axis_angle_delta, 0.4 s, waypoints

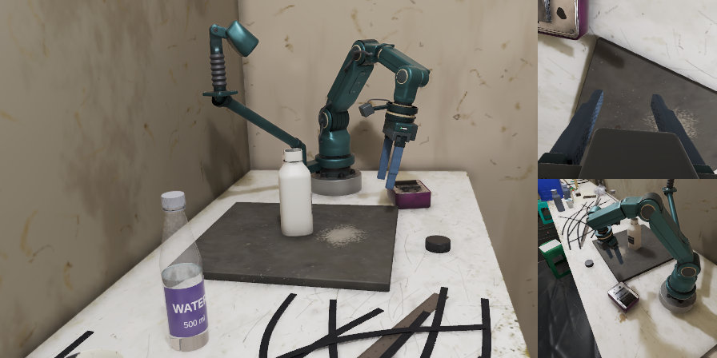R 266 -154 105, -18 -11 -98, 74 -67 -6, 60. Camera 896 -1140 427, -69 67 -26, 71 70 -6

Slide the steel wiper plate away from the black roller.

position: -0.5 12.3 -2.3; rotation: 0.90 -0.19 -0.39 15.3
